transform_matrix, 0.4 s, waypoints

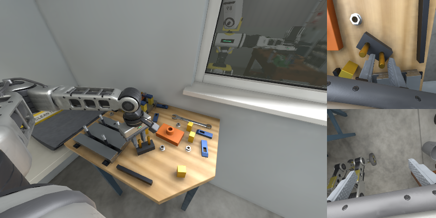R 269 -419 206, 0 0 -100, -7 -100 0, 110. L 326 248 66, 0 0 -100, -95 33 0, 28. Base. Camera 118 37 456, 71 34 -61, 43 -90 0
right matrix: 0.997 -0.075 0.003 0.269 -0.075 -0.997 0.003 -0.419 0.003 -0.003 -1.000 0.206; gripper: 0.110
left matrix: -0.326 -0.945 -0.002 0.326 -0.945 0.326 0.002 0.248 -0.002 0.003 -1.000 0.066; gripper: 0.028
base: 0.000 0.000 0.000

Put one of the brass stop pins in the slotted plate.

left matrix: -0.326 -0.945 -0.002 0.326 -0.945 0.326 0.002 0.248 -0.001 0.002 -1.000 0.062; gripper: 0.000
